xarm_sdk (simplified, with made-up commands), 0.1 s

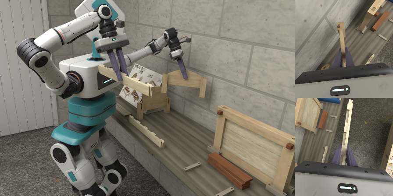R 359 -231 449, 37 -3 -93, -45 -88 -16, 20. L 489 295 344, 40 7 -91, 18 -98 0, 12. Base. Camera 826 -1082 731, -36 86 -36, 92 40 4
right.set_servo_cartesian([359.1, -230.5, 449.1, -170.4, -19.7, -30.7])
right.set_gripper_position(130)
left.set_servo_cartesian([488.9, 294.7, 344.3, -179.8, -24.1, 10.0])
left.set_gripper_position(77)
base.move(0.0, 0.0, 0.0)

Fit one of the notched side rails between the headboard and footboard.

right.set_servo_cartesian([358.8, -230.7, 449.5, -170.3, -19.7, -30.7])
right.set_gripper_position(0)
left.set_servo_cartesian([511.8, 270.1, 312.9, -179.8, -24.1, 18.8])
left.set_gripper_position(0)
base.move(-0.1, 0.0, 0.0)
